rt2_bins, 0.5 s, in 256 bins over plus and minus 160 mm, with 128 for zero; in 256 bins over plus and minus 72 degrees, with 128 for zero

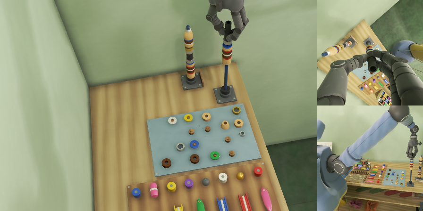R 517 -735 326, -5 0 -100, -80 60 5, 11, tips 0 -18 176, 15 15 179, -15 17 178. Base. Camera 696 201 1220, 5 -60 -80, -99 6 -11

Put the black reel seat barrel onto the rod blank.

0 128 128 117 128 128 128 255 128 138 123 128 120 124 128 120 124 128 128 128
